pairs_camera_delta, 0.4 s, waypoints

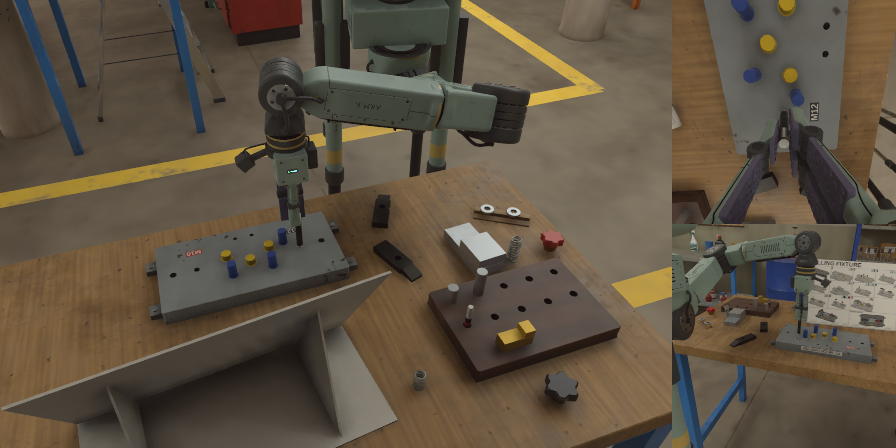R -76 -18 989, 2 76 65, -24 -62 74, 10. Base. Camera 731, -2 -76 -65

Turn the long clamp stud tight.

position x=+3 y=-4 z=+5 rotation rx=+1.2 ry=+42.9 rz=+36.5 grip=-10 | base forward=+0 left=+0 turn_left=+0.0
